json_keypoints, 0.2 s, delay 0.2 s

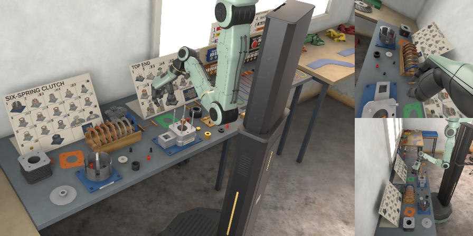R 392 -53 206, -10 -2 -99, 78 62 -9, 14, tips 19 33 149, 20 79 150, 8 52 89, -13 48 80. Base. Camera -424 1201 1178, 41 -71 -58, -84 -54 8
{"arm": {"points": [404.3, -50.7, 325.7, 378.6, -63.6, 208.0, 404.8, -42.7, 204.8], "thumb": [19.3, 32.8, 149.2], "index": [20.3, 79.0, 150.5], "middle": [8.3, 52.2, 89.4], "ring": [-13.5, 48.5, 79.9]}, "base": [0.0, 0.0, 0.000]}

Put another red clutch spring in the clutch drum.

{"arm": {"points": [381.4, -146.6, 336.9, 358.1, -158.2, 218.6, 388.7, -144.3, 216.0], "thumb": [19.4, 32.7, 149.2], "index": [20.2, 79.3, 150.5], "middle": [8.2, 52.1, 88.7], "ring": [-13.5, 48.5, 80.0]}, "base": [0.1, 0.0, 0.000]}
